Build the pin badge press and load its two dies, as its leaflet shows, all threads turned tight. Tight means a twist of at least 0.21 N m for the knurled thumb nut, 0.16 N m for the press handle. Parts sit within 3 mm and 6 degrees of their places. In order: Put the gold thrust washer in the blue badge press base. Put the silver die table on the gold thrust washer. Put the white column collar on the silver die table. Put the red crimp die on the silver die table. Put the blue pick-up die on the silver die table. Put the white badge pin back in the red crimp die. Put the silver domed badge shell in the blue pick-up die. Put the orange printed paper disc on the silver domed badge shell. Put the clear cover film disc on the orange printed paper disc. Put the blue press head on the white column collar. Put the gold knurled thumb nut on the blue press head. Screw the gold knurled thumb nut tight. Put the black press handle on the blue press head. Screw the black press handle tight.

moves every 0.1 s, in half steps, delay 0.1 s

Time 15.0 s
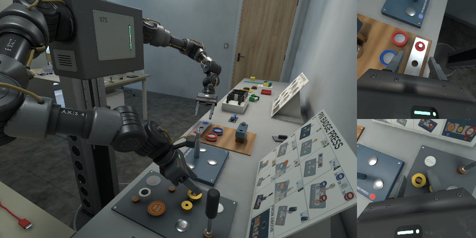C522 R520596359565575509514500401054e424525319 L537590476476574438407500537065e531510571

L497530505498510500500e511504482
L498512502500504500500
hold
hold
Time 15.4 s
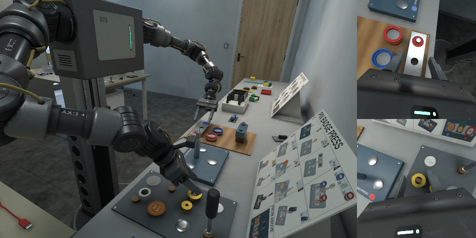C522 R520597359565575509514500401054e424525319 L536596477469573439411500546065e533512567

R500502500
R500518500
R500536500
R500540500
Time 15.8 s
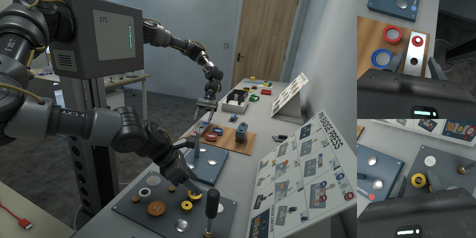C522 R520598359565575509514500401054e424525319 L536596477469573439411500546065e533512567

R500532500
R500518500
hold
R500500500
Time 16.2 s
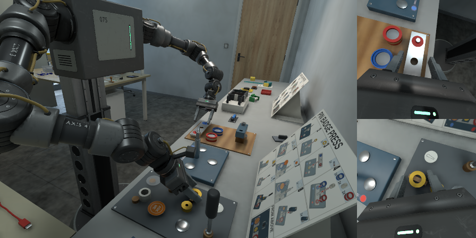C522 R520604359565575509514501401054e424529321 L536596477469573439411500546065e533512567

R500500500498500500497
hold
hold
R500500500500500500497
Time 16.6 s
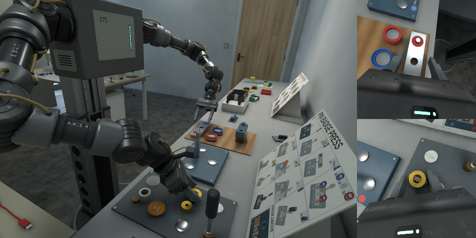C522 R520605359565576509514500401051e424529321 L536596477469573439411500546065e533512567

R500500500502500500497
hold
R500500500500500500497
hold
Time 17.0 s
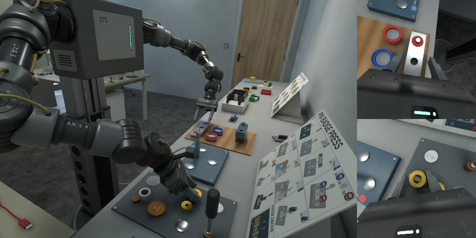C522 R520605359565575509514501401045e424529321 L536596477469573439411500546065e533512567

R500498500500500500497
hold
R500500500500500500497
R500500500
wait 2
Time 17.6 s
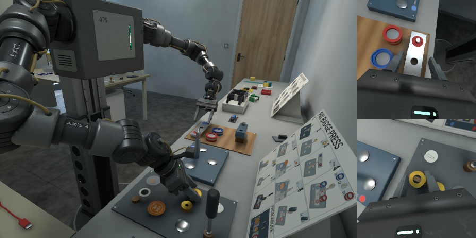C522 R520605359565576509514500401043e424529321 L536596477469573439411500546065e533512567

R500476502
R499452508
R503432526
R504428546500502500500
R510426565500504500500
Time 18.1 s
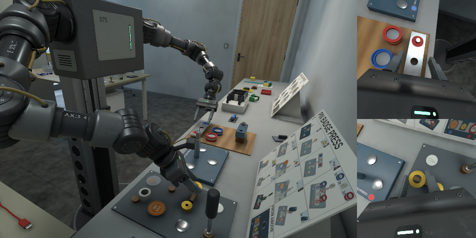C522 R520597361565575509514500401043e425526320 L536596477469573439411500546065e533512567

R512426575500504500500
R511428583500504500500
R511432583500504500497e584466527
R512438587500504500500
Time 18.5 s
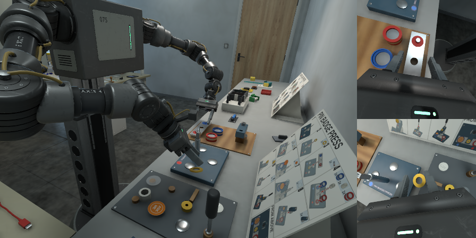C522 R522582376565575508511500401040e435521322 L536596477469573439411500546065e533512567

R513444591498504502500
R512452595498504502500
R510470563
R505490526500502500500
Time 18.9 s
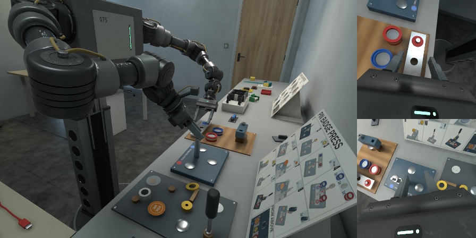C522 R524570394566575506508500400039e455514332 L536596477469573439411500546065e533512567

L500498498
hold
R499504494500504500515 L498500498
R497514482499516496500
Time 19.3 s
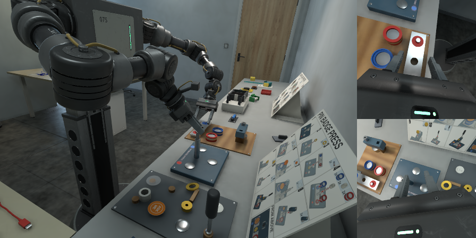C522 R525568397566575505507500400039e459513334 L536596477469573439411500546065e533512567

R494524469499528494500
R492530459499534494500
R492532457499536494500 L500498498
R492534457499536494500e520506521
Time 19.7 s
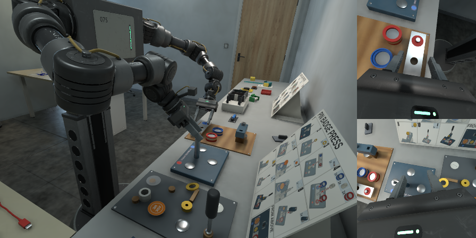C522 R524572392568573494491500400054e459516336 L536596477469573439411500546065e533512567

R492532459499536492500e529492525
R493530461497536492500e545482534
R492532465497534494500e565456553
R491532461497534496500e584418572
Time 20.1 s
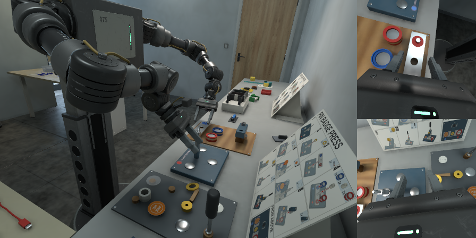C522 R522579383568570476466500406054e464515340 L536596477469573439411500546065e533511567

R492530455495536495500e592410591
R491528453495538495500e579430599
R490530455495536497500e557460591
R488536455495536497500e539492578
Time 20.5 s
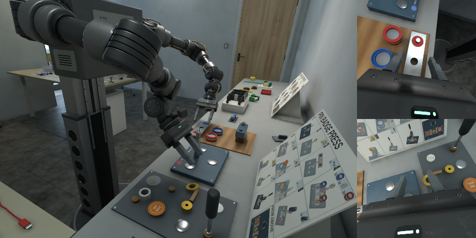C522 R521586375563566459445500416054e479501356 L536596477469573439411500546065e533512567

R488542459495532497500e524516563
R491548473496524499500e515528548
R495544487498514500500e506528531
R497526496
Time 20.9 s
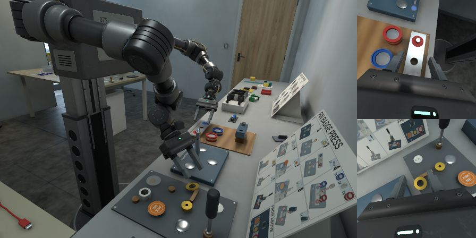C522 R519594367554563445428500430054e485502369 L536596477469573439411500546065e533512567

R498510500500500500500
hold
hold
R500516500497502505500
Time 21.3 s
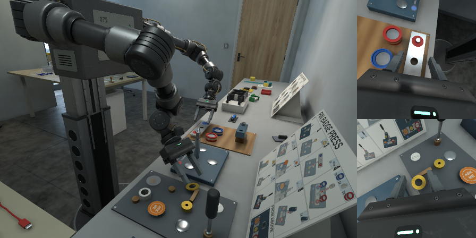C522 R519598367553563443427500432054e485504371 L536596477469573439411500546065e533512567

R500534502496502509500
R498540502
R498532500498500502500
R500520500
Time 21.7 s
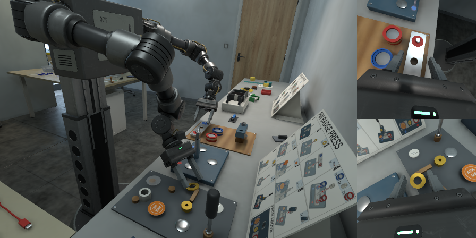C522 R519603367550564441426495432054e485508373 L536596477469573439411500546065e533512567

hold
hold
R498498500500500500497
hold
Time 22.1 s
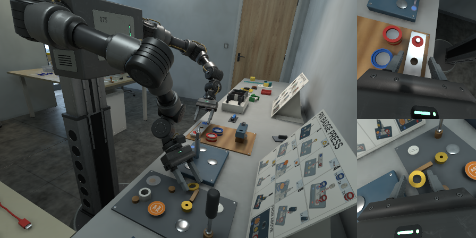C522 R519605367550564441427495432054e485510373 L536596477469573439411500546065e533512567

R500500500
R500500500500500500497
hold
R500500500500500500497
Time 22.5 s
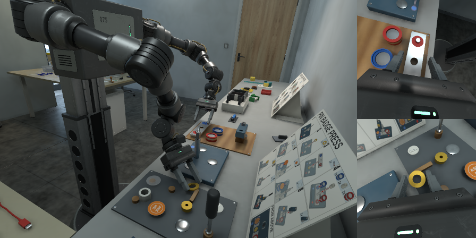C522 R519605367550564441427495432048e485510373 L536596477469573439411500546065e533512567

hold
R500500500500500500497
hold
R498500500500500500497
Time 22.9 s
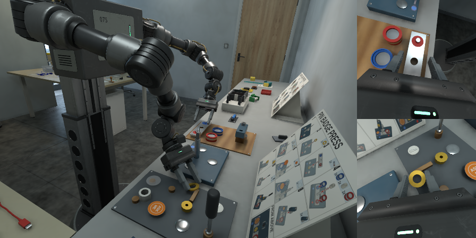C522 R519605367550564441427495432042e485510373 L536596477469573439411500546065e533512567

hold
hold
R500500500500500500497
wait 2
R500476502500498500500
R501450506502496502500
R505430515505486503500
R507424529505476505500e506422479
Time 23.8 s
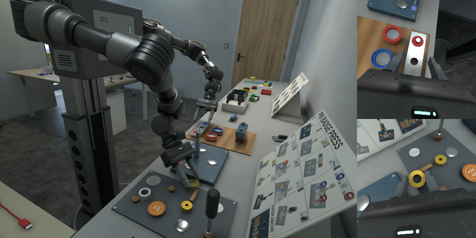C522 R519601368550564442428495431042e485507372 L536596477469573439411500546065e533512567

R509424539507468505500e504412475
R510426545507466507500
R511426547507464507500
R511430549508464509500
